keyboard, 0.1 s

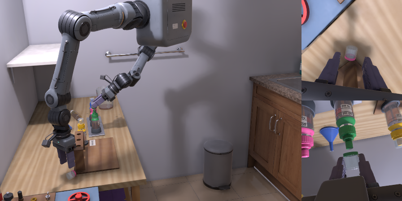R -330 542 1614, -80 58 -17, 20 0 -98, 29. L -369 637 1141, 3 100 3, -77 0 64, 46. Base. Camera 717, -1 31 95, 100 3 0

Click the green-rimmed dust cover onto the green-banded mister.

R> f5 x29
